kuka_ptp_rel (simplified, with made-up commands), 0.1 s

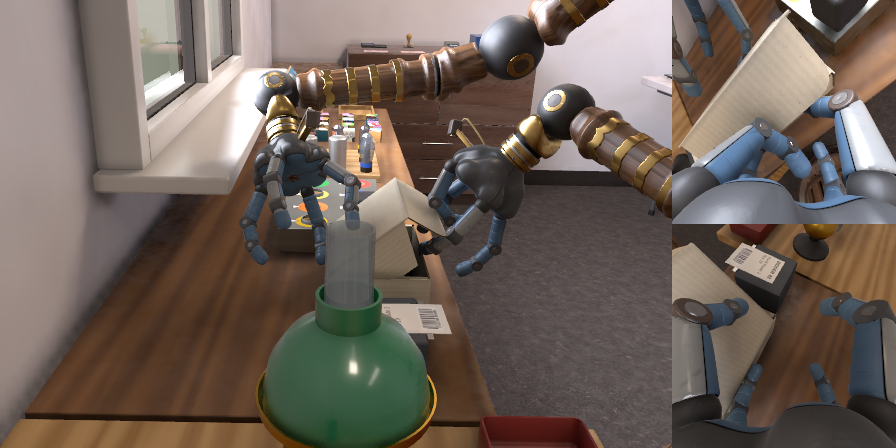R joints 7 43 -44 48 78 -93 22, 673 72 119, -43 64 -63, 89 17 -42, 133, tips 0 -77 179, 77 0 179, 0 76 179, -74 6 179. L joints -12 -10 -36 114 -39 -80 150, 503 -44 101, 66 9 -75, 23 -97 9, 50, tips 0 35 178, -28 0 114, 0 -35 179, -87 0 179. Torso joints 450. Base. Camera 367 916 494, 27 -89 -37, -95 -30 2

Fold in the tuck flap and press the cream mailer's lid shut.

R: PTP_REL {A1 0.06, A2 -0.06, A3 -0.02, A4 0.15, A5 -0.03, A6 -0.01, A7 0.07}
R: GRIP(134.1)
R: SET_ring({ring_x -0.4, ring_y -1.9, ring_z -0.8})
L: PTP_REL {A1 0.12, A2 0.13, A3 0.33, A4 -0.60, A5 -0.55, A6 1.04, A7 0.12}
L: GRIP(49.8)
L: SET_index({index_x 2.7, index_y -0.1, index_z 1.2})
